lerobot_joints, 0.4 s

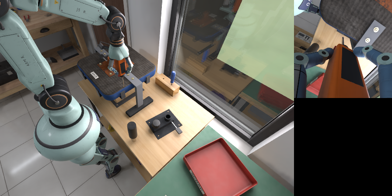R joints 11 -10 126 1 61 -11, 302 -56 389, -1 0 -100, 100 -1 -1, 41, tips 0 -27 146, 26 15 146, -26 14 146. Torso joints 316. Base. Camera 12 -586 916, 40 46 -79, 75 -66 0
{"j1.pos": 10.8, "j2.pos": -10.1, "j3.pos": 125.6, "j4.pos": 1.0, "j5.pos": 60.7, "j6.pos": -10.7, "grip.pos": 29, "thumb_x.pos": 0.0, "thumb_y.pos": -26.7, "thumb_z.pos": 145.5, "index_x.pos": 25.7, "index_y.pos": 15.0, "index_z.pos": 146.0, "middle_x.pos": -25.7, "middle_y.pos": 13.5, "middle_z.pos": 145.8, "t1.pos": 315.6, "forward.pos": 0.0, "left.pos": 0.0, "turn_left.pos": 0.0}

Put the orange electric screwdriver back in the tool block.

{"j1.pos": 13.7, "j2.pos": -1.2, "j3.pos": 132.3, "j4.pos": 0.5, "j5.pos": 45.1, "j6.pos": -13.9, "grip.pos": 19, "thumb_x.pos": 0.0, "thumb_y.pos": -2.2, "thumb_z.pos": 134.2, "index_x.pos": -6.9, "index_y.pos": -4.0, "index_z.pos": 127.1, "middle_x.pos": 6.0, "middle_y.pos": -4.1, "middle_z.pos": 127.5, "t1.pos": 315.6, "forward.pos": 0.0, "left.pos": -0.1, "turn_left.pos": 0.0}
